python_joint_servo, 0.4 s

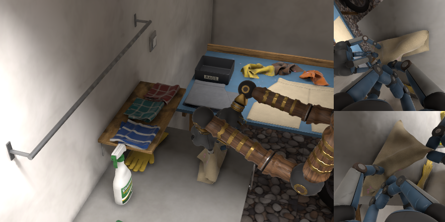R joints -11 -11 23 107 36 -82 -2, 537 -224 970, 33 47 -82, 94 -23 25, 45, tips 0 -32 176, -25 0 113, 0 32 179, 14 0 153. L joints -65 12 47 98 20 -96 -43, 550 -122 1045, 0 -50 -87, -42 79 -45, 0, tips 0 6 175, -25 0 113, 0 -13 179, 16 0 150. Torso joints 665. Base. Camera 279 1205 2206, 27 -76 -59, -95 -32 -1
right.servo_j([-0.185, -0.195, 0.406, 1.865, 0.633, -1.431, -0.041])
right.gripper.move(0.045)
right.move_thumb(0.000, -0.032, 0.176)
right.move_index(-0.025, 0.000, 0.113)
right.move_middle(0.000, 0.032, 0.179)
right.move_ring(0.014, 0.000, 0.153)
left.servo_j([-1.139, 0.213, 0.815, 1.718, 0.342, -1.683, -0.752])
left.gripper.move(0.000)
left.move_thumb(0.000, 0.006, 0.175)
left.move_index(-0.025, 0.000, 0.113)
left.move_middle(0.000, -0.013, 0.179)
left.move_ring(0.016, 0.000, 0.150)
torso.move(0.665)
base.move(0.000, 0.000, 0.000)

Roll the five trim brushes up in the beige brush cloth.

right.servo_j([-0.160, -0.188, 0.446, 1.916, 0.649, -1.515, -0.059])
right.move_index(-0.026, 0.000, 0.114)
right.move_ring(0.016, 0.000, 0.152)
left.servo_j([-1.174, 0.159, 0.802, 1.803, 0.373, -1.706, -0.686])
left.move_thumb(0.000, 0.002, 0.174)
left.move_index(-0.026, 0.000, 0.113)
left.move_middle(0.000, -0.004, 0.174)
left.move_ring(0.018, 0.000, 0.147)
